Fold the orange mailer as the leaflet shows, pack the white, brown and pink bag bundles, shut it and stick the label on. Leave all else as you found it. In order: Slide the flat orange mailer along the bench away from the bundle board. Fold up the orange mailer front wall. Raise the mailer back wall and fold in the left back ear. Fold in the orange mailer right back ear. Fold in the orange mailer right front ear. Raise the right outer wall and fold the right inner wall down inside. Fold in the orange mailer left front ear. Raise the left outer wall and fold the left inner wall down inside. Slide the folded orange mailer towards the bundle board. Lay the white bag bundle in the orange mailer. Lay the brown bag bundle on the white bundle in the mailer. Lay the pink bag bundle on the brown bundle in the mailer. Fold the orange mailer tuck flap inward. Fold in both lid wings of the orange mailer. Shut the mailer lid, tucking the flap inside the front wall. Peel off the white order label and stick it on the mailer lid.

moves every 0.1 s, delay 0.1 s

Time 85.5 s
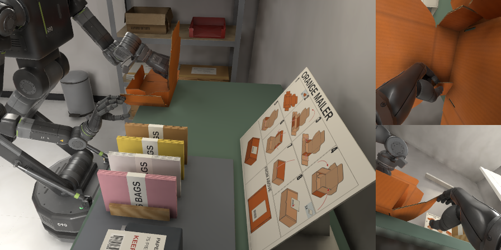C534 R443627462599491508492401490054t516519625i520585627m504590625r487594622l472594607e329626445 L481627523536580547416506554000t515460622i517449623m507455562r490457556l478459551e411618578

R519481519495493503500t500502499i500498499m500497500l500499500
R524485518491495506500t499491501i501500499m500495500r500491500l500492502
R527486518490496508500t499480501i501506499m500499500r500493500l500495502
R525487517490496508500t499478500i501512499m500506500r500501500l500502500
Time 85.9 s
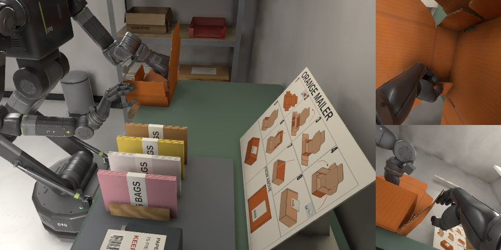C534 R452619470598498517498400498043t516523624i521579626m504583625r487588622l472589609e333627442 L481627523536580547416506554000t515460622i517449623m507455562r490457556l478459551e411618578

R516491511t500483500i500514500m500508500
R506497504498499501500i500512500
hold
Rt500499500
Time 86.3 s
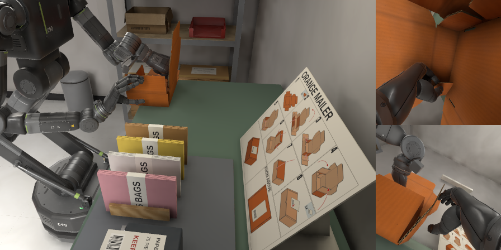C534 R457616474598504520503400506074t515503624i521594625m504591625r487591622l472593608e337627440 L481627523536580547416506554000t515460622i517449623m507455562r490457556l478459551e411618578

R502500501499500501500i501500500
R507498507493499505500t500503500i500499500m500499500
R512496513487497509500t500508501i500496501m500498500r500499500l500499500
R514496516485496510500t500513500i500493501m500496500
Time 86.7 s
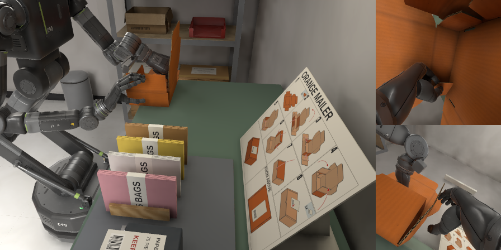C534 R458616476597511521508401513073t515504624i520594625m504590625r487591622l472593608e338627439 L481627523536580547416506554000t515460622i517449623m507455562r490457556l478459551e411618578

R514496516485496510500t500510500
R511497515484495511500i500495500
R508498513484495511500t500491500i501500499m500501500r500499500l501497501
R506500511484495510500m500502500
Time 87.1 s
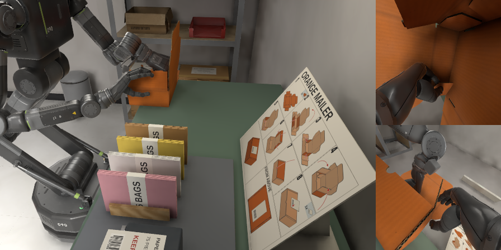C534 R463615483593530522521409536057t515515625i520587626m504587625r487590622l472592608e343625433 L481627523536580547416506554000t515460622i517449623m507455562r490457556l478459551e410618578

R504502511484495510500t500493500i502501499m500501500r500498500l500498501
R504502510484494509500
R504502509484493509500t500501500i501499500m500498500r500498500
R504504507484492509500t500504500i500496501r500493500l500495500 L499511500
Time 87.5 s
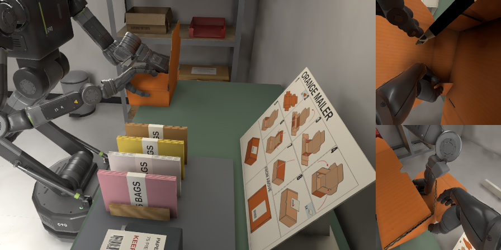C534 R464616487586548520529424559067t515506625i521587625m504588625r488589622l472589609e351620423 L481627523536580547416506554000t515460622i517449623m507455562r490457556l478459551e410618578

R505505505485492509500t501512500i500493501m500497500 L498511500
R505506504485491508500t502522498i500488500m500495499
R506508503485490508500t503532495i500483498m500493499
R507509503486490508500t504531494i500485498m500494499
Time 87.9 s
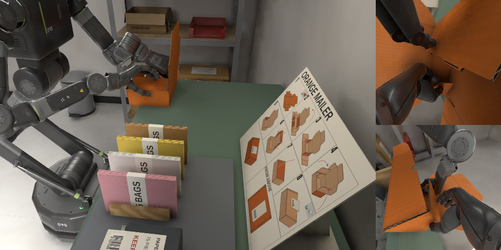C534 R465619488577562517528444578055t513512624i520580626m504583625r488582622l473584609e365609409 L481627523536580547416506554000t515460622i517449623m507455562r490457556l478459551e410618578

R507509504486490508500t504528494i500486497m500490499r500498500l500498500e536466484
R506509506485491507500t504517497i501492499m500494500r500493500l500492500 Lt505471485i506526485
R506509507484492507500t503508499i501497500m500498500l500494500
R506509508484492507500t501501500i500501500m500504500r500501500l500501500
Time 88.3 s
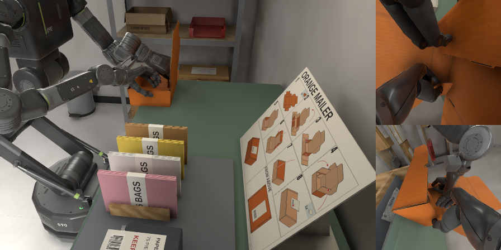C534 R466622487568573509523467592036t512522623i520570624m504574624r488578622l472579609e379594401 L481627523536580547416506554000t514459622i517448623m507455562r490457556l478459551e410618578

R506510507484492507500t503497501i501504501m500502501r500498500l500499500 Lt506473486i506528483
R506511504487492509500m500501501r500497500l500497500
R505510501489491510500t504508500i501498500m500498500r500493500l500493500
R505509499490491511500t503522496i500490498m500495499
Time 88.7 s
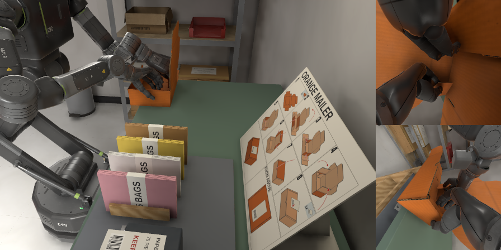C534 R467626488558581499515491598044t513516624i521574625m504577625r488574622l472576609e391586402 L481627523536581547416506554000t513459622i517448623m507455562r490457556l478459551e410618578

R504508498491491511500t503533491i500483496m500492498
R503508498494490511500t503535488i500482495m500492498
R503508500499489511500t503532489i500483496m500492499r500499500l500499500
R503507502502491509500i499485496m500494499r500495500l500495500
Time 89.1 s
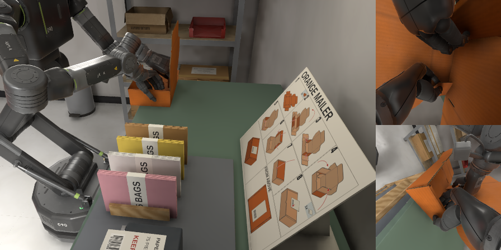C534 R468629485545589496501504600021t514530621i521565623m504568623r488571622l472573609e399580404 L481627523536580547416506554000t513459622i517448623m507455562r490457556l478459551e410618578

R502509502503493507500t505528490i499485496
R502510502503495505500
R501510502503497503500
R501511501503498501500
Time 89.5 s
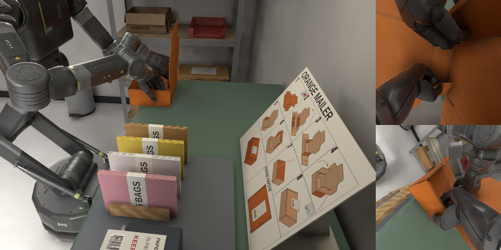C534 R468629485538592503493500600017t515533621i520567625m504564622r488566622l472568609e401578405 L480627523536580547416506554000t513459622i517448623m507455562r490457556l478459551e410618578

R501511501503498501500 Lt507473486
R500511500503498501500
R500512500503498502500
R500512500505498501500
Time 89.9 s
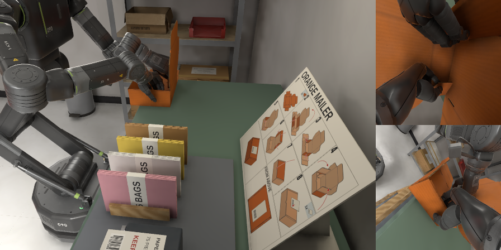C534 R468629484538592508491495599017t514535621i519569625m504566623r488566622l472568609e399579404 L480627523536580547416506554000t514459622i517448623m507455562r490457556l478459551e410618578

R500512501506499501500
R500512501507499501500
R500511501508499501500
R500511502507500500500
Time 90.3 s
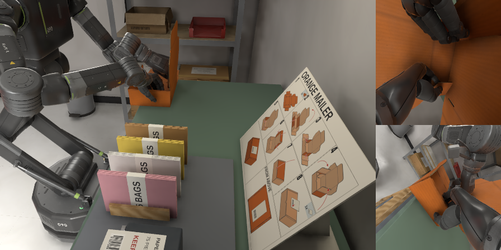C534 R468629483539591517490485598016t514537620i519569625m504567623r488566622l472568609e396582403 L480627523536580547416506554000t514459622i517448623m507455562r490457556l478459551e410618578

R500511503505500500500
R500510503504499501500
Rt505519492
Lt508473486
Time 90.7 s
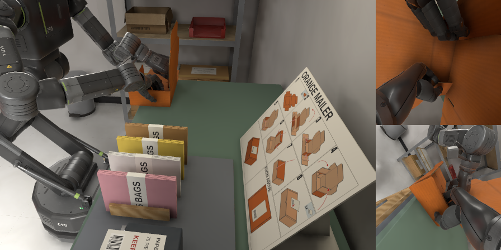C534 R468629483540589524490478597015t513539619i519570626m504568624r488566622l472568609e393584402 L480627523536580547416506554000t514459622i517448623m507455562r490457556l478459551e410618578

hold
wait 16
R500508504501499501500 Lt508474487i506528482
R500505503502499501500
R500504503502500501500
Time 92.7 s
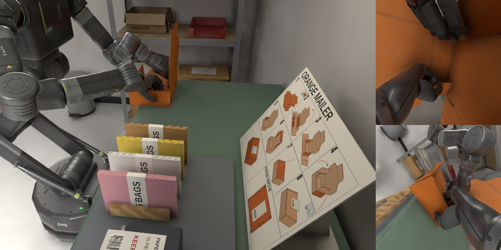C534 R468629483540588525489477597015t513539619i520570626m504568624r488566622l472568609e393584402 L480627523536580547416506554000t514459622i517448623m507455562r490457556l478459551e410618578

R500502503503500501500
R500500502
R500498502502499500500t505522491i500477493m500491498r500499500l500499500
R500498502502499500500r500496500l500496500
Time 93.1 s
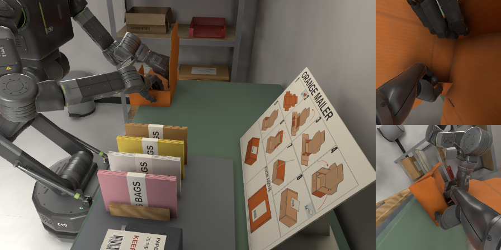C534 R468629483539588527490475596013t513540619i520569625m504567624r488566622l472568609e392585402 L481627523536580547416506554000t514459622i517448623m507455562r490457556l478459551e410618578

Rt505523490i500478493m500491498r500495500l500495500
hold
Rt505523489i500483494m501494499r500496500l500496500
Rt505524489m501494499
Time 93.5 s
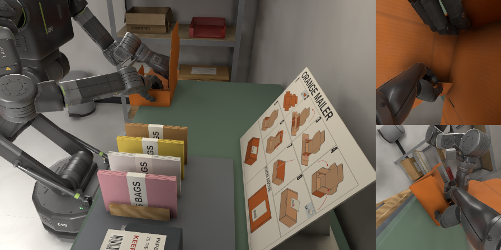C534 R467629482539588529489473596004t514542620i520561624m504561623r488561622l472563609e392585402 L481627523536580547416506554000t514459622i517448623m507455562r490457556l478459551e410618578

Rt505524488
R501499504i500484494r501494498l501497499
hold
R501500504500501499500t504521490i499486495m500495498
R500501504497504494500t503516494i499489497m500497499r500496498l501499500
R500503505494507488500t502512495i499492497m500498499r500497499
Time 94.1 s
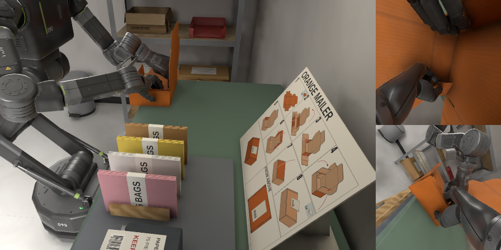C534 R467629482539588528489474596003t514542620i521560625m505560624r488559622l472562609e392585402 L481627523536580547416506554000t514459622i517448623m507455562r490457556l478459551e410618578

R500504505492509485500t502510496i500493498m500499499
R501506505492509485500t502508497i500495498 Lt509474487
R502506505492508485500t502507498i500496499m500499500
R502507506492508485500t502506499
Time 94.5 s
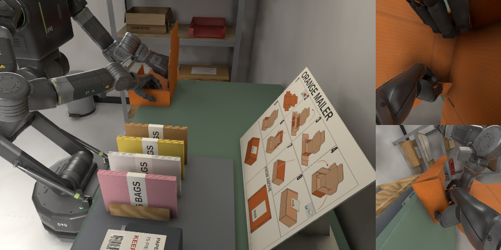C534 R467629483558581513496487599005t514541621i521560625m504561624r488560623l473562610e389583399 L480627523536580547416506554000t514459622i517448623m507455562r490457556l478459551e410618578

R502507506492509485500t502506499i500497500
R502506505493508485500i500498500l500499500
R503506504496505490500t502508497m500501500
R503508503
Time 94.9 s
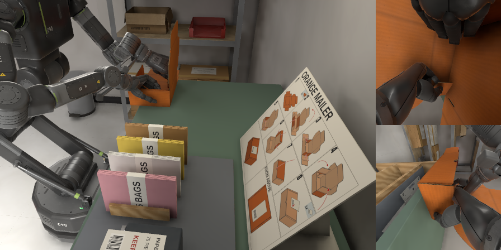C534 R468631483574567496507499600006t514538622i521559625m504560624r488559622l473561609e384591401 L480627523536580547416506554000t514459622i517448623m507455562r490457556l478459551e410618578

R502510502499501498500
R502512502t502505499i500495498l500499500
R502514502500500497500
R502516502
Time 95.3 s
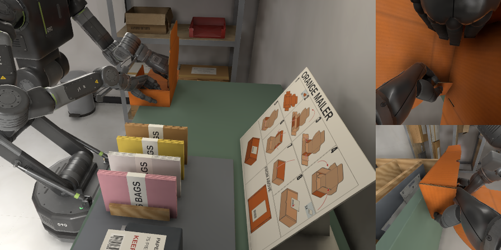C534 R468631483575565494509500600007t514538622i521559625m504561624r488559622l473560609e384593402 L480627523537580547416506554000t514459622i517448623m507455562r490457556l478459551e410618578

hold
hold
R503510500498501498500
R503506500499501499500t502506498i500499499
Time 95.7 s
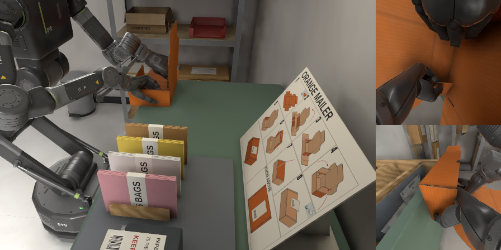C534 R468631484575566495508499600008t513536623i521557624m504561624r488557622l473559609e384593402 L480627523537580547416506554000t514459622i517448623m507455562r490457556l478459551e410618578

R503501500500500500500t501502500i500499500r500499500
R503497500500500501500t500499500i500501500r500501500l500501500
R503497501
Rm500499500
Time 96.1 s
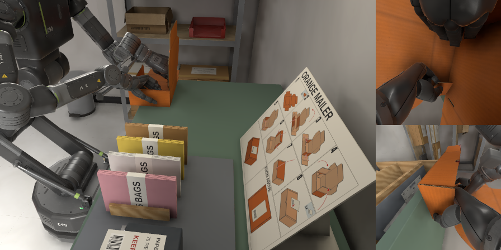C534 R468631483572569494508500600009t513535623i521558624m504561624r488558622l473560609e385591402 L480627523537580547416506554000t514459622i517448623m507456562r490457556l478459551e410618578

Ri500499500
hold
hold
hold
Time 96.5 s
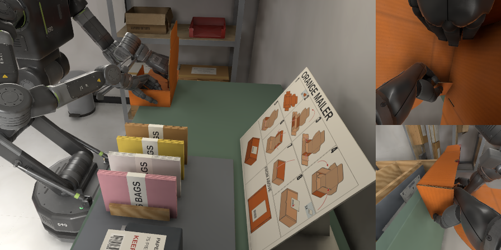C534 R468631484573568494509500600010t513534623i521558624m504560624r488558622l473560609e385592402 L481627523537580547416506554000t515459622i517448623m507455562r490457556l478459551e410618578

R501499501
Rt500502500
hold
Rt500502499
R501500501
Rt500503499
R500499501500500504500t499500499i500502500m500503500r500503500l500503500
R499498502500501510500
R499498502500501515500t500497499i500505500m500505500r500505500l500505500
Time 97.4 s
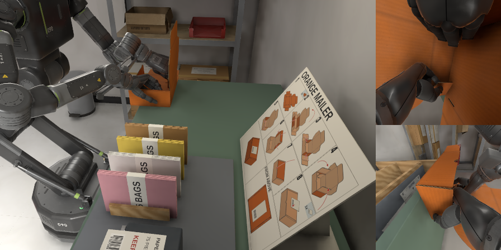C534 R468630484572569494509500600011t513534623i521558624m504561624r488559622l473561609e386591402 L480627523537580547416506554000t515459622i517448623m507455562r490457556l478459551e410618578

R498498502501501517500t501494501i500507501m500505501r500508500l500508500
R498498502501501516500t502492501i500508501m500505501r500509500l500509500
R498498502501501516500i500507501m500505501r500507500l500507500
R499498502501501517500t501494501i500506500m500505500r500505500l500505500
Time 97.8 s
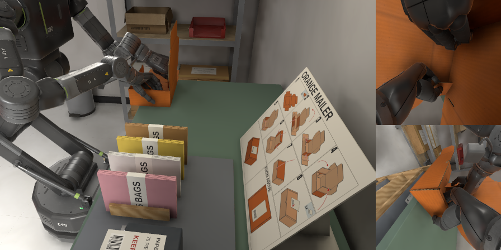C534 R466630484554584494510501599024t514528623i521566625m504567625r488568622l473570609e392587403 L480627523537580547416506554000t515459622i517448623m507455562r490457556l478459551e410618578

R499498502500501516500t500495501i500505500m500505500r500504500l500504500
R498498502500501516500t500495501i500505500m500504500r500504500l500504500
R498498501501501516500t500495500i500505500m500504500r500504500l500504500
R499499502501501515500t501496500i500504500m500504500r500504500l500504500
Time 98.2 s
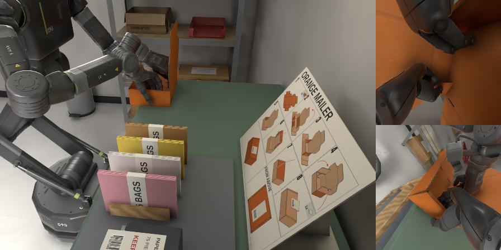C534 R464630485532595493511503599037t514521624i521573625m504573625r488574622l473576609e399584406 L481627523537580547416506554000t515459622i517448623m507455562r490457556l478459551e410618578

R499504502501500512500t500497500i500503500
R500507503500500510500t500497500i500503500m500503500r500503500l500503500 L498509500t509481492i505523487l500499499
R500508502500501510500 L497507500t508488496i503516492
R499508502500501509500t500497500i500503500m500503500r500503500l500503500 L496504499t504494498i501508496
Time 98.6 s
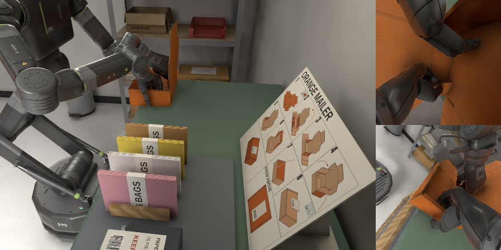C534 R463631486513599494511504599046t515516624i521577625m504577625r488578622l473580610e403584410 L480627523537580547416506554000t515460622i517448623m507455562r490457556l478458551e410618578

R499508502500501509500 L494499498500500502500t500499499i499500500m500500499l500501501
R498506502500500507500 L490493495t499500499i499499500m500500499
R498506501500500504500i500504501 L487485491t500500499i500499500
R497505500i500505501 L485479491500500501500
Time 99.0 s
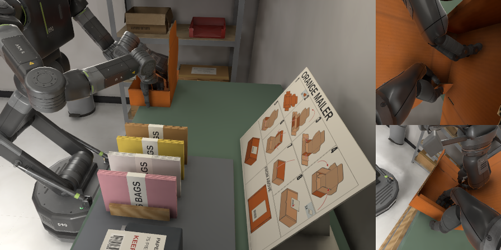C534 R463633487501600496512504599049t515514624i521577625m504579625r488581622l473583610e406585413 L478626522535581547416505554000t515462622i517446624m507455561r490457556l477459551e410618577

Ri500506501 L485478492499500501500t500500499i500499500
Rm500501501 L486478501495501502500t500508501i499492501m500501503r500501502l501500501
Ri501507501 L486475516489502503500t500513502i499486501m500501507r500502506
L485474530483503505500t500509502i499490501m500501506r500501504l501502505e497502528
